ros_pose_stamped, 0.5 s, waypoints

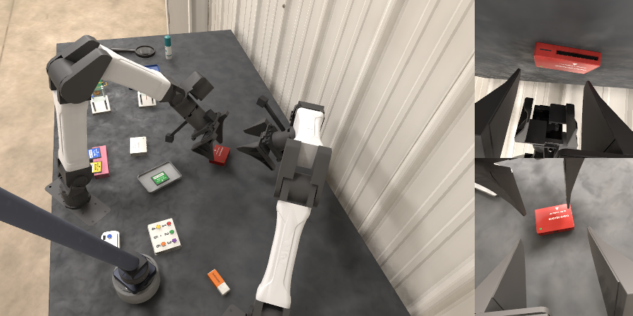R 464 36 99, -26 73 -64, 94 35 2, 75. L 422 110 40, 25 -70 -67, 95 32 2, 75. Camera -168 -325 800, 58 35 -73, 58 -81 8
right_pose: {position: {x: 0.4639, y: 0.0363, z: 0.0995}, orientation: {x: -0.514, y: -0.744, z: -0.250, w: 0.346}}
right_gripper: {position: 0.0750}
left_pose: {position: {x: 0.4225, y: 0.1097, z: 0.0403}, orientation: {x: 0.536, y: 0.739, z: -0.230, w: 0.336}}
left_gripper: {position: 0.0747}

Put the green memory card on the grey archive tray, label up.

right_gripper: {position: 0.0748}
left_pose: {position: {x: 0.4291, y: 0.1095, z: 0.0404}, orientation: {x: 0.525, y: 0.747, z: -0.222, w: 0.343}}
